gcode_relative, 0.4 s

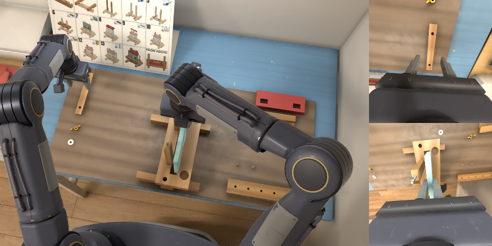R 446 -20 253, 0 2 -100, -2 -100 -2, 12. L 578 356 88, 0 0 -100, 0 100 0, 52. Base. Camera 110 -91 1166, 34 7 -94, 18 -98 -1

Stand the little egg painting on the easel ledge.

T1 G91 G1 X-0.8 Y12.3 Z-2.7 A0.0 B0.0 C0.0 S10.2
